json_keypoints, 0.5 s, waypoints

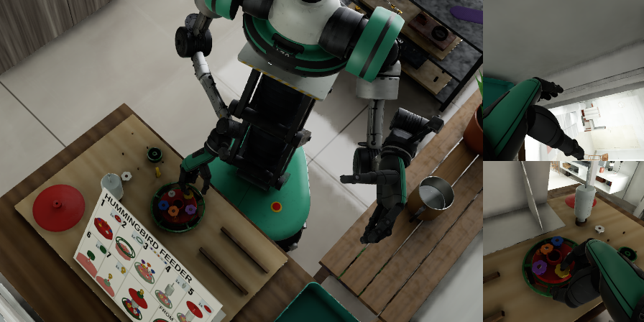R 423 -71 82, 47 33 -82, 49 -87 -7, 21, tips 15 21 124, 16 71 125, 6 43 74, -10 40 66, -22 39 59. L 525 321 675, 83 -55 11, -55 -78 30, 96, tips 15 12 123, 21 -106 124, 4 -106 125, -13 -107 122, -28 -104 102. Base. Camera 1011 224 1628, -43 -13 -89, -47 88 10
{"right": {"points": [366.1, -110.8, 179.6, 412.9, -53.1, 83.1, 432.9, -88.3, 80.3], "thumb": [15.1, 21.3, 124.3], "index": [15.8, 70.5, 124.7], "middle": [6.0, 43.3, 74.0], "ring": [-9.9, 40.3, 66.0], "little": [-21.7, 39.2, 59.4]}, "left": {"points": [425.8, 386.8, 662.4, 493.4, 276.1, 692.8, 557.4, 366.2, 657.5], "thumb": [15.0, 12.0, 123.1], "index": [21.1, -105.6, 124.2], "middle": [4.0, -106.2, 125.3], "ring": [-12.6, -106.9, 121.5], "little": [-28.1, -104.4, 102.2]}, "base": [0.0, 0.0, 0.000]}

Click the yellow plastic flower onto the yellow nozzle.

{"right": {"points": [371.8, -118.4, 184.1, 419.8, -65.5, 85.4, 439.4, -102.5, 84.0], "thumb": [15.2, 20.7, 124.4], "index": [14.9, 73.4, 125.7], "middle": [6.0, 43.4, 74.2], "ring": [-9.9, 40.4, 66.2], "little": [-21.5, 39.8, 59.3]}, "left": {"points": [430.1, 388.1, 660.7, 497.8, 277.4, 690.9, 561.6, 367.5, 655.4]}, "base": [0.1, 0.2, 0.001]}
